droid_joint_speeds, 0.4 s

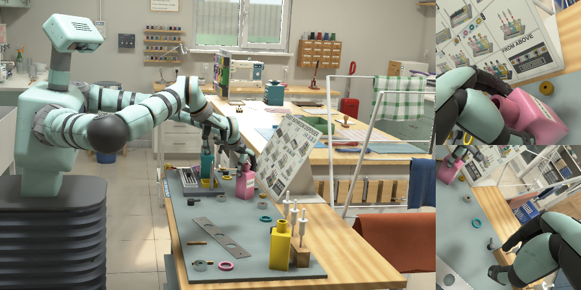R joints 71 84 -42 114 109 -85 55, 499 -262 274, 0 0 -100, 94 34 0, 14, tips 13 21 104, 13 58 105, 5 36 62. L joints 92 18 -78 47 81 -96 117, 673 62 107, 0 0 -100, -82 -58 0, 47, tips 13 -6 104, 20 -66 106, 6 -66 106. Torso joints 251. Base. Camera 268 -1630 631, 17 96 -24, 99 -16 5

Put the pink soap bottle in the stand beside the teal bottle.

[0.00, 0.00, 0.00, 0.00, 0.00, 0.00, 0.00, 0.83, 0.000, 0.000, 0.000, 0.000, 0.000, 0.000, 0.000, 0.000, 0.000, 0.03, 0.02, 0.02, 0.02, 0.03, -0.04, 0.00, 0.63, 0.003, -0.036, -0.006, -0.003, 0.019, -0.003, -0.003, 0.020, -0.004, 0.000, 0.000, 0.000, 0.000]
